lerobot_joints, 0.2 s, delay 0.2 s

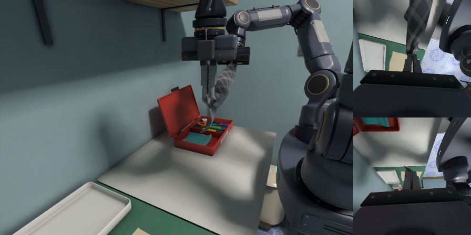R joints 41 25 77 107 -17 64 -53, 366 -51 315, -4 50 -87, -100 -8 0, 2. L joints -94 33 -107 105 12 80 84, 345 211 342, 0 -1 -100, -99 -17 0, 3. Torso joints 536. Base. Camera 190 631 451, 47 -81 -36, -87 -49 -4
{"right_j1.pos": 40.6, "right_j2.pos": 25.3, "right_j3.pos": 77.3, "right_j4.pos": 107.1, "right_j5.pos": -16.9, "right_j6.pos": 64.2, "right_j7.pos": -52.7, "right_grip.pos": 2, "left_j1.pos": -93.9, "left_j2.pos": 32.6, "left_j3.pos": -107.0, "left_j4.pos": 104.8, "left_j5.pos": 12.2, "left_j6.pos": 80.4, "left_j7.pos": 83.6, "left_grip.pos": 3, "t1.pos": 536.4, "forward.pos": 0.0, "left.pos": 0.0, "turn_left.pos": 0.0}

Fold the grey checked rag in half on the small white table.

{"right_j1.pos": 40.7, "right_j2.pos": 25.3, "right_j3.pos": 77.4, "right_j4.pos": 107.2, "right_j5.pos": -16.9, "right_j6.pos": 64.2, "right_j7.pos": -52.7, "right_grip.pos": 0, "left_j1.pos": -93.8, "left_j2.pos": 32.6, "left_j3.pos": -106.9, "left_j4.pos": 104.8, "left_j5.pos": 12.1, "left_j6.pos": 80.5, "left_j7.pos": 83.6, "left_grip.pos": 5, "t1.pos": 536.5, "forward.pos": 0.0, "left.pos": -0.1, "turn_left.pos": 0.0}
